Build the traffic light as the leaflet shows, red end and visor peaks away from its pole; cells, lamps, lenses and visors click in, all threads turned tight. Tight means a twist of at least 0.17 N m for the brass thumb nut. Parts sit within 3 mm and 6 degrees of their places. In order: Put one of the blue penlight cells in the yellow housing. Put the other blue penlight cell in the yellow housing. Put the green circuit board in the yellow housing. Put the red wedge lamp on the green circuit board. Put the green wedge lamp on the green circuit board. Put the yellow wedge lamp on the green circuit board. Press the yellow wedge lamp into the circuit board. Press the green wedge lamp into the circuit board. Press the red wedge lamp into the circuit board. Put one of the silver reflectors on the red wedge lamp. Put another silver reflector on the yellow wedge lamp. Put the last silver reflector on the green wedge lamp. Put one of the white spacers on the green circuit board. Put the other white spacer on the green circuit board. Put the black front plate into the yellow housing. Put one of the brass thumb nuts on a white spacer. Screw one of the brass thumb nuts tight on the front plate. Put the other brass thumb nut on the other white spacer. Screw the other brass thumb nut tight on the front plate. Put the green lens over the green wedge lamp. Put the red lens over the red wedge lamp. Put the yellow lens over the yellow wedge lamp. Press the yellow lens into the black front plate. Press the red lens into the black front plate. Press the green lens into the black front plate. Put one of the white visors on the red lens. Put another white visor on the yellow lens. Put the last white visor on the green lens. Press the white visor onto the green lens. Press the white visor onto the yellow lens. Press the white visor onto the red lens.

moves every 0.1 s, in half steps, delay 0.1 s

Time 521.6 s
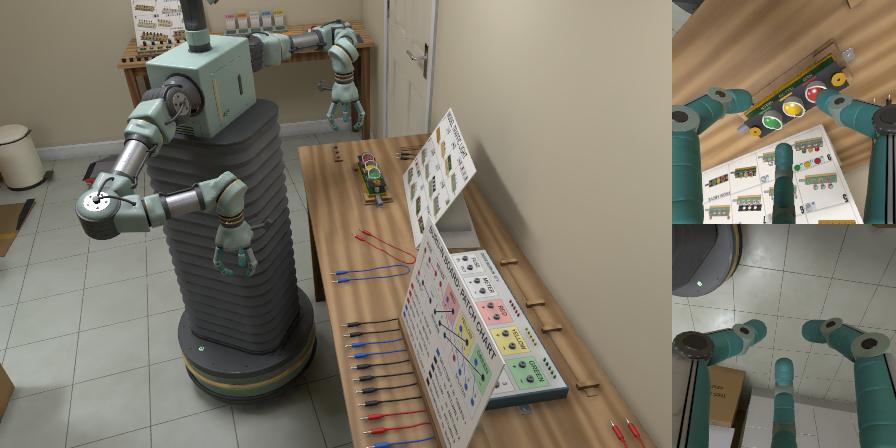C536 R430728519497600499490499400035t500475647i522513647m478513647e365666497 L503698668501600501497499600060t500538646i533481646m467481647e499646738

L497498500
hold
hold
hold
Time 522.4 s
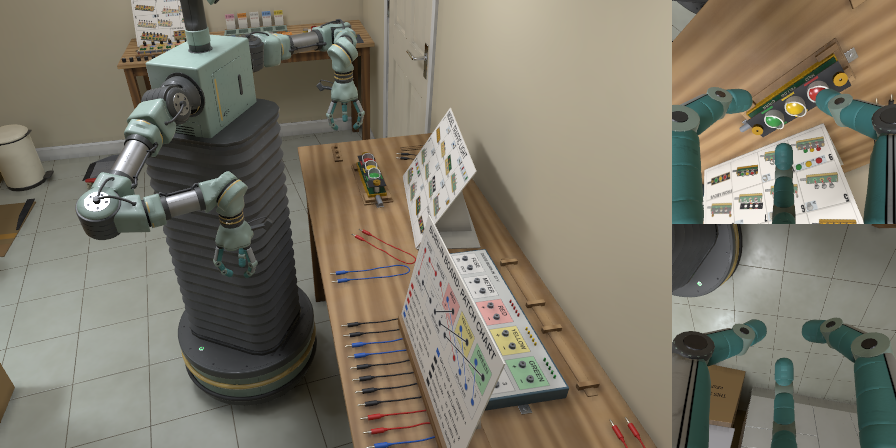C536 R430728519497600499490499400035t500475647i522513647m478513647e365666497 L503698668501600500497500600060t500538646i533481646m467481647e499646738

hold
hold
hold
hold
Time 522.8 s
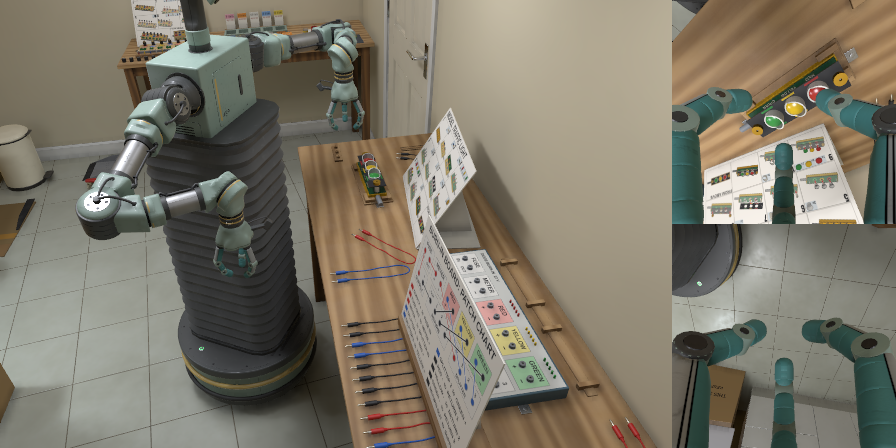C536 R430728519497600499490499400035t500475647i522513647m478513647e365666497 L503698668501600500497500600060t500538646i533481646m467481647e499646738

done
